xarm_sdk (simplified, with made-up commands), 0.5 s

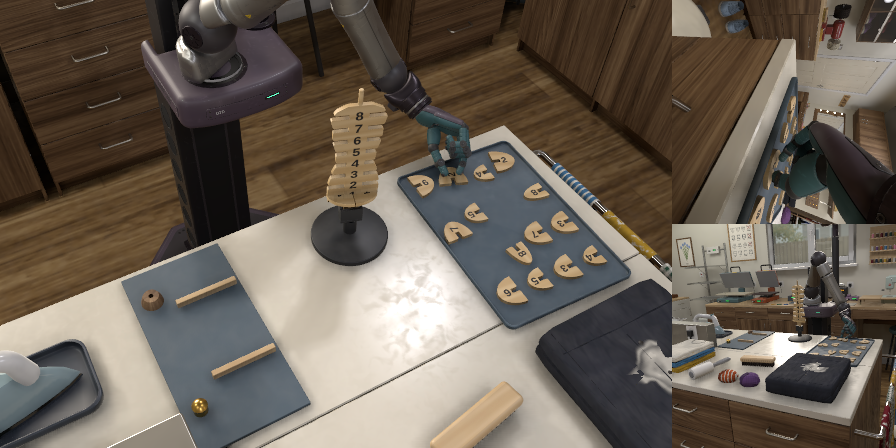R 462 348 905, 75 -30 -59, 36 93 0, 7, tips 15 31 125, 16 62 125, 6 44 74, -10 40 66, -22 39 60. Base. Camera 1263 -399 1950, -57 33 -75, 49 87 1
arm.set_servo_cartesian([462.3, 348.2, 904.9, -179.5, 54.1, 159.2])
arm.set_gripper_position(59)
arm.move_thumb(14.7, 31.0, 124.6)
arm.move_index(15.7, 61.8, 125.2)
arm.move_middle(6.2, 43.6, 74.5)
arm.move_ring(-9.7, 40.0, 66.1)
arm.move_little(-21.7, 38.6, 59.6)
base.move(0.0, 0.0, 0.0)

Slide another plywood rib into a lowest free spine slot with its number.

arm.set_servo_cartesian([490.3, 343.2, 901.2, -179.6, 54.1, 159.1])
arm.set_gripper_position(60)
arm.move_thumb(15.1, 31.7, 124.1)
arm.move_index(15.7, 62.0, 125.0)
arm.move_middle(6.2, 43.5, 74.5)
arm.move_ring(-9.7, 40.0, 66.2)
arm.move_little(-21.5, 38.6, 59.5)
base.move(0.0, 0.1, 0.0)
